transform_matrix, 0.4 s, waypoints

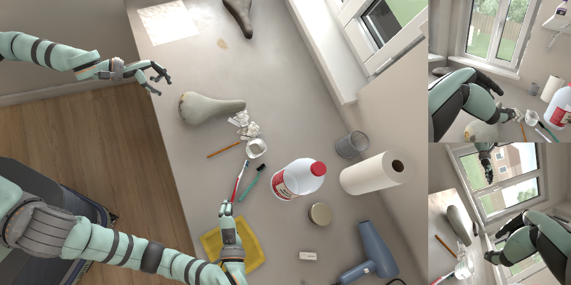R 382 -606 191, 73 9 -68, 51 58 63, 17, tips 12 19 105, 13 60 105, 5 37 62. L 582 -281 275, -10 -90 -43, -97 19 -17, 18, tips 13 -18 105, 13 -60 105, 5 -36 62. Camera 226 -503 975, 37 3 -93, 44 -88 15
right matrix: -0.451 0.513 0.731 0.382 0.810 0.580 0.093 -0.606 -0.376 0.633 -0.676 0.191; gripper: 0.017; thumb: 0.012 0.019 0.105; index: 0.013 0.060 0.105; middle: 0.005 0.037 0.062
left matrix: -0.236 -0.966 -0.104 0.582 -0.394 0.193 -0.899 -0.281 0.888 -0.171 -0.426 0.275; gripper: 0.018; thumb: 0.013 -0.018 0.105; index: 0.013 -0.060 0.105; middle: 0.005 -0.036 0.062

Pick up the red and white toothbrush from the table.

right matrix: -0.629 0.265 0.731 0.414 0.470 0.879 0.085 -0.620 -0.620 0.397 -0.677 0.137; thumb: 0.012 0.019 0.104; index: 0.012 0.059 0.105; middle: 0.005 0.037 0.063
left matrix: -0.239 -0.966 -0.104 0.583 -0.388 0.193 -0.901 -0.281 0.890 -0.175 -0.421 0.276; thumb: 0.012 -0.018 0.104; middle: 0.005 -0.036 0.063
